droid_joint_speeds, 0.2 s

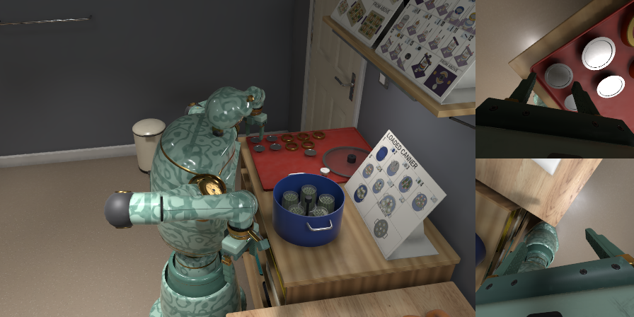R joints 65 136 -38 141 -87 101 -167, 229 -419 195, 0 0 -100, -48 -88 0, 110. L joints 126 132 -101 123 129 -132 98, 198 563 47, -1 -1 -100, 86 -51 0, 67. Torso joints 234. Base. Camera 319 -1267 1100, -9 83 -54, 99 10 -1

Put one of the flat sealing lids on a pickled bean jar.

[0.00, 0.00, 0.00, 0.00, 0.00, 0.00, 0.00, 0.00, 0.07, -0.04, -0.18, -0.02, -0.23, 0.17, 0.15, 0.39, 0.000, 0.000, 0.000, 0.00]
